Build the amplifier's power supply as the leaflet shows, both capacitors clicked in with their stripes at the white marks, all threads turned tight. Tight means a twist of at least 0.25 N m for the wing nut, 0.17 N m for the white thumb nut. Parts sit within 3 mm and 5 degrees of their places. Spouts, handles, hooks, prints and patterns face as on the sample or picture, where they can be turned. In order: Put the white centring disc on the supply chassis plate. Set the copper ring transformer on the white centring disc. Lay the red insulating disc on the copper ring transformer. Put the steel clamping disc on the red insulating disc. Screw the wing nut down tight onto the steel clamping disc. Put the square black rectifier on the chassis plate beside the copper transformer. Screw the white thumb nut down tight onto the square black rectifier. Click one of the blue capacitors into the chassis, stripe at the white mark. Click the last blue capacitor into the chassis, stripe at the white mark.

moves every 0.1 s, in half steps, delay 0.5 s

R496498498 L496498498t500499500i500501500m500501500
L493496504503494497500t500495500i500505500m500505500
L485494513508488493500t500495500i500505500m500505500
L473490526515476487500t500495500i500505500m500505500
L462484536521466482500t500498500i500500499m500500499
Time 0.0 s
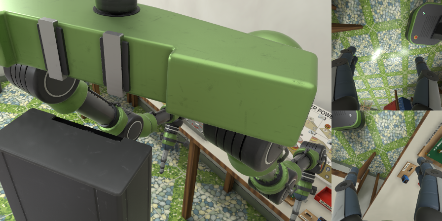C535 R625735432500600500539500592127t500425646i512574647m488574647e573652391 L506735492500600500461500408126t500575645i512426647m488426647e466650442

L450474541526458478500t500495501i500503501m500503501
L443464539527456476500t500499500i500501500m500501500
R499496498 L444460530526458478500t500495501i500505501m500505501
L450460522523464480500t500501500i500499500m500499500
L464468513515474487500t500495501i500503501m500503501
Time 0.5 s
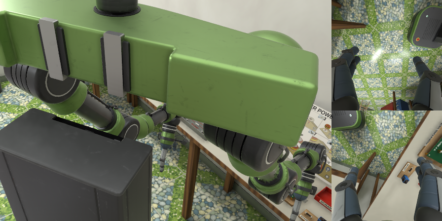C535 R625735433500600500539500592127t500425646i512574647m488574647e573652391 L504734495503600505469505405120t500569646i512432647m488432647e463652440

R499498498 L478480506509486492500t500501499i500500499m500500499
hold
Lt500503499i500499499m500499499
hold
hold
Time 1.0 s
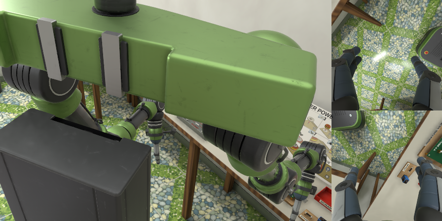C535 R625735432500600500539500592127t500425646i512574647m488574647e573652391 L495728502514596524498524403115t500566646i512434647m488434647e449662429

hold
hold
hold
L497500497
hold
hold
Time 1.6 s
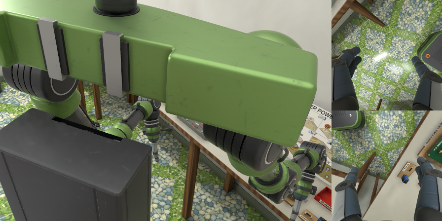C535 R625735433500600500539500592127t500425646i512574647m488574647e573652391 L493726503515595527503527404115t500567646i512435646m488435646e447664426

L496498498
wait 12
B502502499
B504504498
B508508497
B511511496
B514515495
B516517493
B520520492
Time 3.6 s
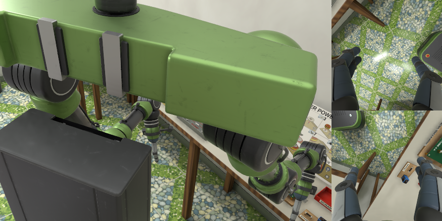C535 R625735433500600500539500592127t500425646i512574647m488574647e573652391 L493726503515595527503527404115t500567646i512435646m488435646e446664426

B523523491
B526526490
B528529488
B531532487
B533534487
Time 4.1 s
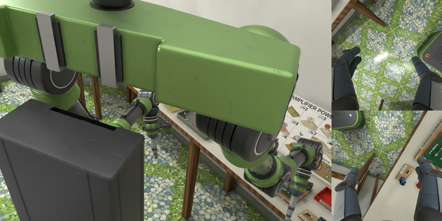C535 R623735438500600500540500592127t500425646i512574647m488574647e570652397 L492726510516595527501527404115t500567646i512435646m488435646e444664435

B536536486
B538539485
B541542483
B543543483
B545545482
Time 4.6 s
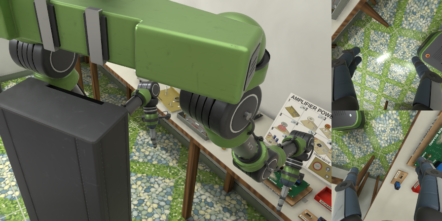C535 R619735450500600500544500590127t500425646i512574647m488574647e565652411 L491726527517595526497527404115t500567646i512435646m488435646e440664454

B546547482
B548549480
B550550480
B552552479
B553553479
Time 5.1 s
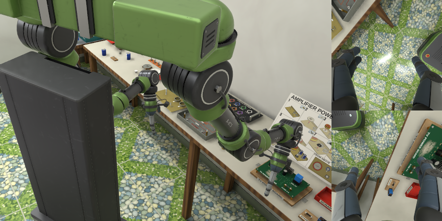C535 R613735468500600500549500587127t500425646i512574647m488574647e557652433 L490726552518595525492527404115t500567646i512435646m488435646e435664482

B554554479
B555555479
B555555478
B556556477
B556556477
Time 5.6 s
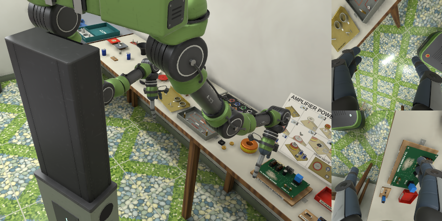C535 R608735491500600500555500584127t500425646i512574647m488574647e549652460 L490726584520595524485527405115t500567646i512435646m488435646e431664518

B557557477
B557557478
B557557478
B556556478
B555555477
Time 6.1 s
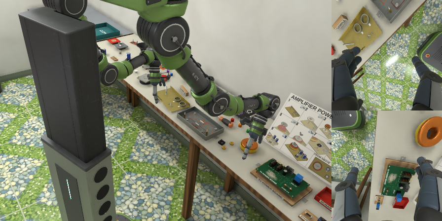C535 R604735518500600500561500579127t500425646i512574647m488574647e543652491 L494726620522595522478527406115t500567646i512435646m488435646e430664558

B555555478
B554554478
B553553479
B552552479
B551551480
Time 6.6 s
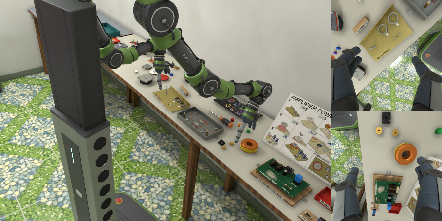C535 R602735546500600500567500574127t500425646i512574647m488574647e539652523 L501726656523595520470527408115t500567646i512435646m488435646e431664599

B549549481
B547548481
B545546482
B543544482
B541542484
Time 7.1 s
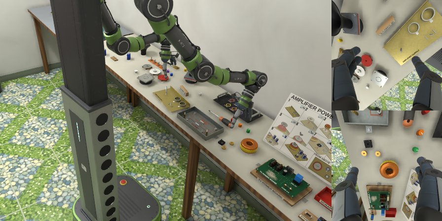C535 R602735571500600500573500569127t500425646i512574647m488574647e537652554 L510726689525595518463527411115t500567646i512435646m488435646e436664638

B539540484
B537537485
B535534486
B532532487
B529530488
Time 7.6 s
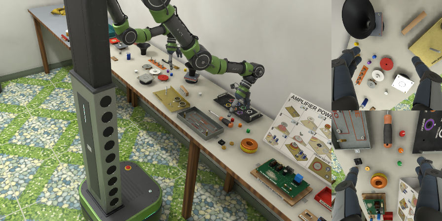C535 R604735594500600500577500564127t500425646i512574647m488574647e538652581 L519726718526595517457527414115t500567646i512435646m488435646e443664672

B526527489
B524524491
B521521492
B518519493
B514515494
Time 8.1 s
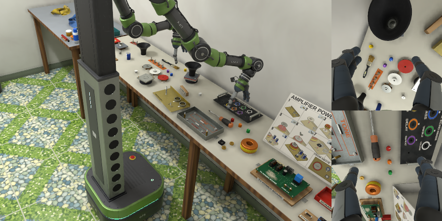C535 R606735612500600500580500559127t500425646i512574647m488574647e540652602 L529726740527595515453527416115t500567646i512435646m488435646e450664698

B511512495
B508509497
B506506498
hold
hold
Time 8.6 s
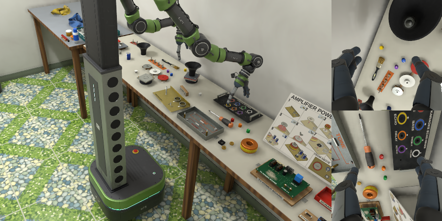C535 R608735623500600500582500557127t500425646i512574647m488574647e542652616 L535726753527595514450527418115t500567646i512435646m488435646e454664714

hold
hold
hold
hold
hold
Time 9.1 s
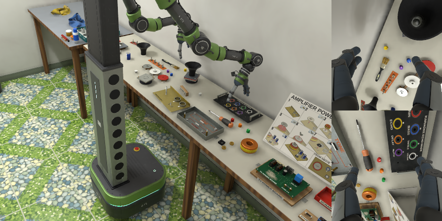C535 R609735627500600500583500556127t500425646i512574647m488574647e542652620 L537726758528595514449527418115t500567646i512435646m488435646e456664720

Lt500501500i500498500m500498500
Lt500504500i500496500m500496500
Lt500505501i500495501m500495501
Lt500506500i500494500m500494500
Lt500504500
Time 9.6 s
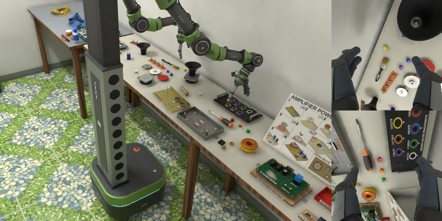C535 R609735626500600500583500556127t500425646i512574647m488574647e543652620 L537726758528595514449527418115t500567646i512435646m488435646e456664719

hold
Lt500501500i500499500m500499500
hold
hold
hold
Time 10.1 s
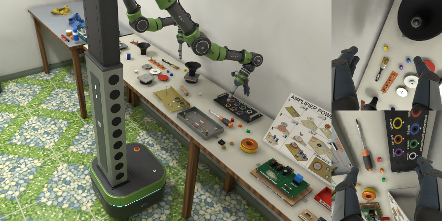C535 R609735626500600500583500556127t500425646i512574647m488574647e543652620 L537726758528595514449527418126t500573646i512428647m488428647e456664720

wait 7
R498500489500490500500t500503500i500497500m500497500 L483504499499496498500t500497500i500504500m500504500
R499502474500480500500t500511500i500489500m500489500 L467510499499492498500t500488500i500512500m500512500
R501504449500460500500t500512500i500488500m500488500 L435520498496486498500i500512500m500512500
R502506426500444500500t500505500i500499500m500499500 L408528498493480501500t500490500i500511500m500511500
R505510408500428500500t500504500i500498500m500498500 L380538496490472504500t500497500i500504500m500504500
R506510397499418498500i500497500m500497500 L364544496487468506500t500496500i500504500m500504500
R506512388499412498500i500497500m500497500 L356548496487466509500
R506512386499408498500t500509501i500494501m500494501 L354550497486464512500t500497500
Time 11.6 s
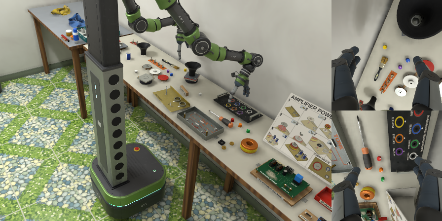C535 R609735624500600500579500561117t500432646i512566647m488566647e542652620 L535727758528595514451527417116t500567646i512435647m488435647e455664719

R508514384499408498500t500500499i500501500m500501500 L354550497488464516500t500499500i500502500m500502500
R508514384499408498500t500505500i500496500m500496500 L357552497487464519500t500494501i500505501m500505501
R508514384499408498500t500497499i500500499m500500499 L377562496487468519500t500499500i500501500m500501500
R508512384499408498500 L402572498487476519500t500494500i500505500m500505500
R508514384497408497500 L439570500487484519500t500502499i500498499m500498499
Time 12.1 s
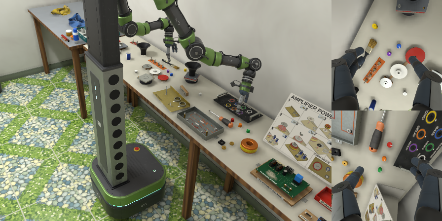C535 R611738606500600501540499592106t500439646i512561647m488561647e536657614 L511735757522597512468519407100t500559646i512443647m488443647e439669712

R511514385497408497500t500498500 L469556501488492516500t500502499
R511514385500408497500 L489536502491498514500
R511516387500408497500 L497520500492500509500
R507526396500418497500 L497510500i500499500m500499500
R506538410499430496500 L499504498497500503500
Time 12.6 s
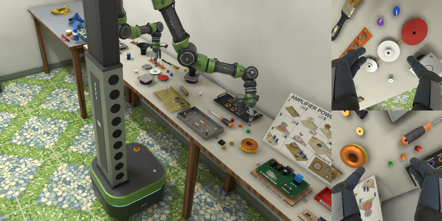C535 R613741583499600501478499597102t500440646i512559647m488559647e527662607 L486747756508599506487507401091t500555646i512447647m488447647e429671705

R503542439497454497500
R501540465
R498530489499490498500 L498500501
R497518497
hold
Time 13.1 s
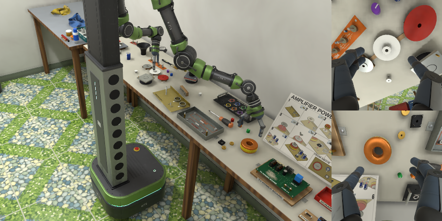C535 R615745561499600501425498567104t500439646i512560647m488560647e524663598 L483754756501600500489500401097t500558645i512444646m488444646e433670710

R497502500
R497500500
hold
hold
hold
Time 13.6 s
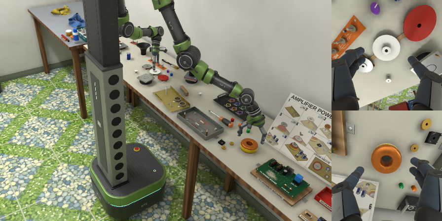C535 R616752555500600500416500554104t500439646i512560647m488560647e528660593 L483754756500600500489500401097t500558645i512443646m488443646e433670710

hold
hold
R496496501
L497500500
R496496501
R496496501
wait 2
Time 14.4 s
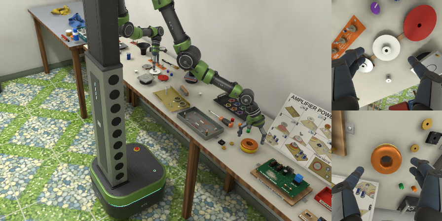C535 R616752555500600500416500554104t500439646i512560647m488560647e528660593 L483754756500600500489500401097t500558645i512443646m488443646e433670710

hold
R499514498 L497516500
R499530498 L497534500
R502550496 L496554501
R502558496499500498500t500504500i500496500m500496500 L497562503t500496500i500505500m500505500
R502554496t500505500i500495500m500495500 L497558503t500495500i500506500m500506500
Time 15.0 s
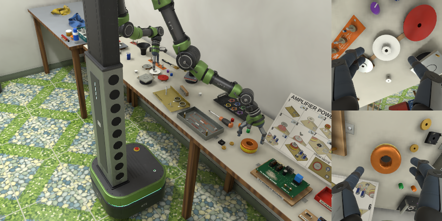C535 R616752555500600500416500554104t500439646i512560647m488560647e527660593 L483754756500600500489500401097t500558645i512443646m488443646e433670710

R500540500i500495500m500495500 L498546501t500495500i500506500m500506500
R498522501t500505500i500495500m500495500 L497528500t500495500i500506500m500506500
Rt500505500i500495500m500495500 L497512500500500500500t500495500i500506500m500506500
Rt500505500i500495500m500495500 Lt500495500i500506500m500506500
Rt500505500i500495500m500495500 Lt500495500i500506498m500506498
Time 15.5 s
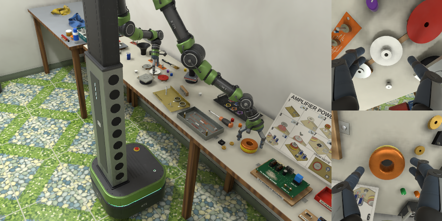C535 R616760554500600500416500554100t500441646i512558647m488558647e533657591 L483762756500600500489500401093t500556645i512446646m488446646e435670713

Rt500505500i500495500m500495500 Lt500499500i500501500m500505496
R497496500t500501500i500501500m500501500 Lt500497500i500502501m500503500
Rt500505500i500496500m500496500 Lt500491500i500505501m500506502
Rt500510500i500492500m500492500 Lt500485499i500510500m500510502
Rt500514500i500488500m500488500 Lt500485499i500511499m500512500
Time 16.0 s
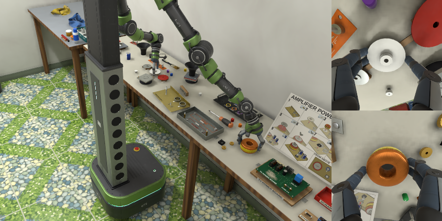C535 R616764555500600500416500554086t500448646i512551647m488551647e541651588 L483767756500600500489500401078t500549645i512454646m488454646e437669715

Rm500488500 Lt500485499i500512499m500513497
Rt500514499i500487500m500487500
Lm500513498
L497490500
L497476500503500497500
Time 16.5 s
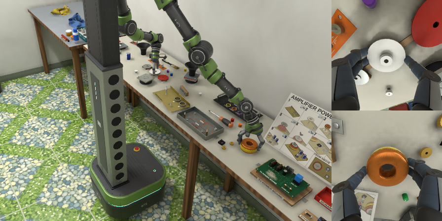C535 R616764554500600500416500554083t500451645i512550646m488550646e541651588 L483767756500600500489500401074t500547645i512455646m488456646e437669715

L497448500506500495500
L497418500509500489500
L501392486511500488500
L506380461508498488500
L515396426
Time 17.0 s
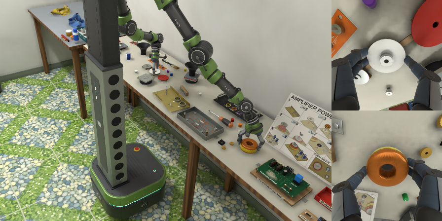C535 R616764554500600500416500554082t500451645i512549647m488549647e541651588 L483766756500600500489500401074t500547645i512456646m488456645e437669715

L526432393497496497500
L535466369493494504500
L541490355488494511500
L542500350488494513500
L540504348491494511500
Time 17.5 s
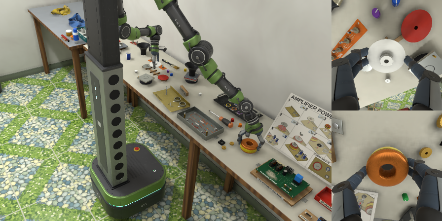C535 R616764554500600500416500554082t500451645i512549647m488549647e541651588 L484749753506600506490506401074t500547645i512456646m488456645e429671705

L538504345494494505500
L538504345496494501500
L538504345497494500500
L539506347497492500500
L537506351
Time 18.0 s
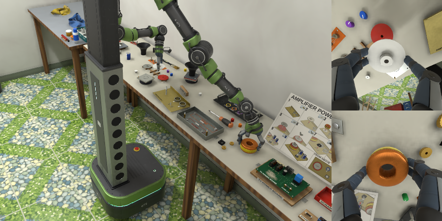C535 R616764554500600500416500554082t500451645i512549647m488549647e541651588 L492743727501600502493502400074t500547645i512456646m488456645e421671698

L535508361496494498500
L526514387497496497500
L516524427497496497500
L508526464
L502524487
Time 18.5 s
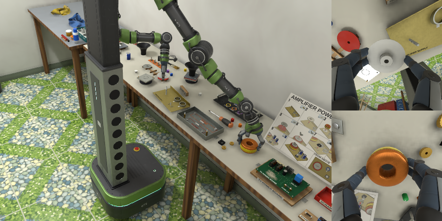C535 R616764554500600500416500554082t500451645i512549647m488549647e541651588 L500744697499600501497501400074t500547645i512456646m488456645e417671699

hold
L497508500
hold
L497502500
hold
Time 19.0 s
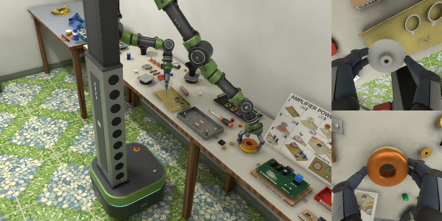C535 R616764554500600500416500554082t500451645i512549647m488549647e541651588 L505747679500600500500500400074t500547645i512456646m488456645e421671701

hold
hold
hold
L498504501500500497500
L498510504
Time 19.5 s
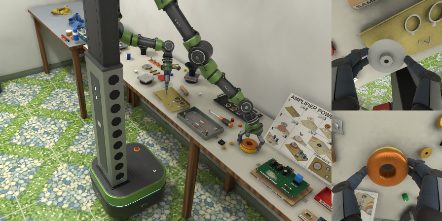C535 R616764554500600500416500554082t500451645i512549647m488549647e541651588 L505749679500600500500500400074t500547645i512456646m488456645e421671701

L498516504500500494500
L497520503
L498522501
L498526501
L498534501
L497546500
L497554500
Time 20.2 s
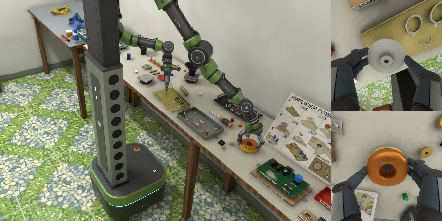C535 R616764554500600500416500554082t500451645i512549647m488549647e541651588 L505751679502600500500500400074t500547645i512456646m488456645e421671701

L497556500
L496548501
L496536501
L497522500
hold
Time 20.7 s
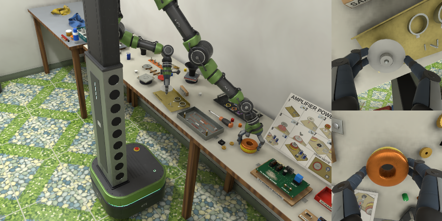C535 R616764554500600500416500554082t500451645i512549647m488549647e541651588 L505758680502600500500500400074t500547645i512456646m488456645e422671701

hold
hold
hold
R497480500t500525498i500480499m500479499 Lt500493500i500505500m500506500
R497458500t500538492i500469496m500469496 Lt500501500i500501500m500501500
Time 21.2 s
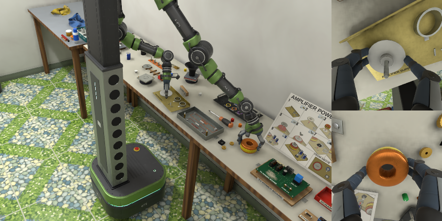C535 R616764554500600500416500554082t500451645i512549647m488549647e541651588 L505766680503600500500500400073t500546645i512457646m488456645e426671701

R497424500t500541491i500467495m500467495 Lt500502500i500498500m500499501
R500388503t500541490i500467495m500466495 L496498501t500503500i500497500m500497501
R486360520 Lt500503500i500496500m500496501
R472358541 L494494502t500507500i500492500m500492501
R453386570500498500500 L497482503m500491501
R437426595500498500500 L497462503t500504500m500494500
R426462613 L498430501m500499500
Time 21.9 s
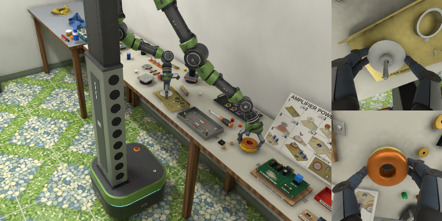C535 R616761554500600500416500555080t500452645i512548647m488549647e534656591 L505766679502600500500500400076t500548645i512455646m488455645e426671701

R420482618 L495402507t500495500i500505500m500504500
R418492619500498500500 L485388532500498500500t500487496i500513495m500512498
R417496620 L471392565500496500500t500487495i500513494m500512497
R417498620 L459424602500494500500t500486488i500514487m500513491
R414498620502498499500 L450458628500492500500t500487487i500513488m500514485
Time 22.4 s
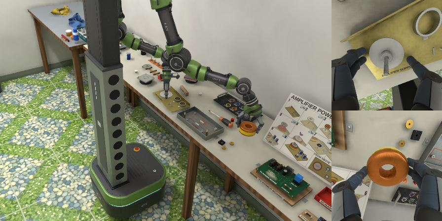C535 R610740563500600500416500554080t500452645i512549647m488549647e515666600 L505764680503600500500500400091t500555645i512447646m488445647e425671701

R412498619 L443486642501492502500t500488490i500511492m500512488
R411496617 L440498648501492502500t500491495i500503496m500511493
R407496616500498500500 L440502650501492502500t500498499i500503499m500503498
R406496614 L439504652501492502500t500499500i500501500
R403496611501498502500 L439504652501492504500t500496498i500504499m500502499
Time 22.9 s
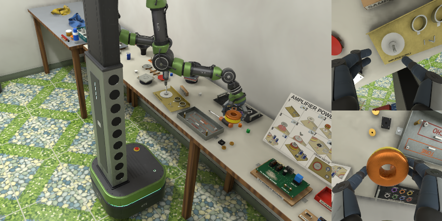C535 R594739587500600499415500553080t500452645i512549647m488549647e494671608 L502745687503600500502500400062t500540639i512462639m488459643e416670700

R402494609501498502500 L439504652503492503500t500498500i500503500m500503500
R400494608 L440504650504492502500t500495498i500504499m500504499
R398494608 L440504650504490499500t500500501i500501500m500501500
R395494605501498502500 L439504649509490495500
R392494602 L437504650512490492500t500502501
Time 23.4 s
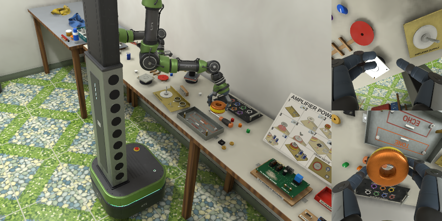C535 R577740610501600499415501552080t500452645i512548647m488549647e477670608 L491743716503600499507499400039t500528630i512472631m488472631e413670695

R393494599501498502500 L437506650513492494500
R391494597 L439510646513492497500
R388496597501498502500 L449532627507494502500
R388494597501498502500 L459554602500494506500
R388494597 L474562565492496509500
